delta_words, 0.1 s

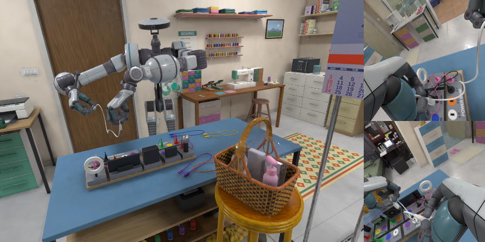R -486 313 1043, 80 60 3, -13 22 -97, 0, tips 24 45 133, 27 69 135, 9 56 79. L -317 355 935, 6 100 -4, 59 0 81, 0, tips 24 -49 134, 27 -70 136, 9 -55 82. Base. Camera 576, -2 35 94, 100 4 0

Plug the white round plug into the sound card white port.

R left 3 down 38 cw 1 open 1t502505498i501494497m500500500 L left 4 down 65 tipaway 0 open 1t500497499i500503499m500500500 B500500500
